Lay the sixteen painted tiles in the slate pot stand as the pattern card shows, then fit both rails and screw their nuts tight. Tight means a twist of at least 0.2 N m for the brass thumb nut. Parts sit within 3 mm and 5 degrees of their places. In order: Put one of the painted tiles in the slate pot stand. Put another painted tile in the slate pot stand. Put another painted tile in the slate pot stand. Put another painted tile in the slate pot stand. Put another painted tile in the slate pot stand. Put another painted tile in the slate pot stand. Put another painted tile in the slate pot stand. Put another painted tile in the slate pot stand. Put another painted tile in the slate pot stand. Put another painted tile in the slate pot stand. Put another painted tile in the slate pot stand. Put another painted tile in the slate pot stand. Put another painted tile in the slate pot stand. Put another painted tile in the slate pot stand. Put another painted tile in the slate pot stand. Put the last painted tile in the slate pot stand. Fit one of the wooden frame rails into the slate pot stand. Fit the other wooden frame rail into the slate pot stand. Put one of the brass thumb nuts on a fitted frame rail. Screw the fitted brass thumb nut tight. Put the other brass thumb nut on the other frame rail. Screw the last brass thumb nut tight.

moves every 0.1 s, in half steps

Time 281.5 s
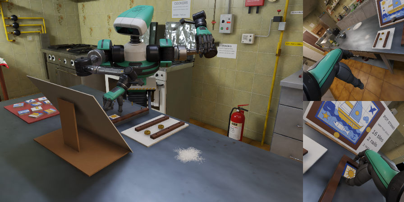C520 R453609494486598488430482431046t514504624i515586626m506544569r490542560l478540555e405564564 L567544558500599485498515599096t515512623i521394624m504394625r487393622l472396602e602552646

R493500492t501501500r500498503l501499504
R500500500r500499503
R505494504m500500501r500500502
R503478505
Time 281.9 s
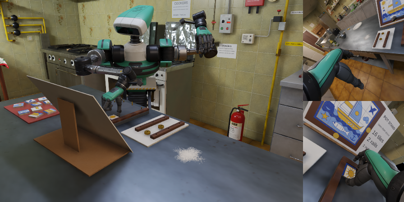C520 R452609492486598488430482431046t515504624i515586626m506544574r490540564l479539559e405563564 L567544558500599485498515599096t515512623i521394624m504394625r487393622l472396602e602552646

R495460507t500502500r500501502
R472456520501498497500t500503500
R449464535t500503500
R424480548503496496500
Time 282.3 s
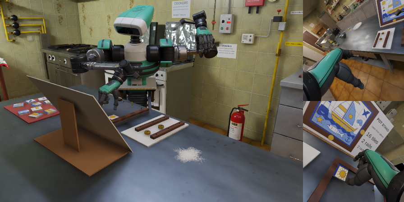C520 R448602495487598488430483431044t515506624i515586626m506543574r490540566l479539559e397561566 L567544558500599485498515599096t515512623i521394624m504394625r487393622l472396602e602552646

R406492561504496495500e393496547
R397500566507496496500e389494561
R396500568507496496500e395496571
R396500568507496496500e399498583
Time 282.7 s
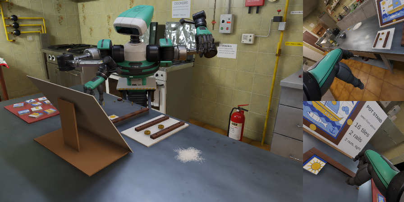C520 R426600510491599491432487428043t515507624i515586626m506543574r490540566l479539559e374560578 L567544558500599485498515599096t515512623i521394624m504394625r487393622l472396602e602552646

R396500568507496496500e407498592
R396500568507496496500e415496603
R396500568506496494500e425492614
R398498567504496495500
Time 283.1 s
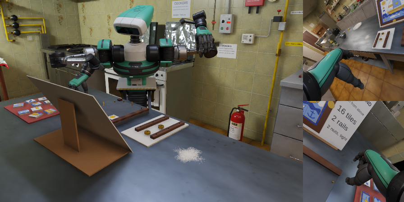C520 R403600524495600494434492425043t515507624i515586626m506543574r490540566l479539559e355559600 L567544558500599485498515599096t515512623i521394624m504394625r487393622l472396602e602552646

R398504567505496497500
R402522563505496497500
R413542557507496496500
R436546542
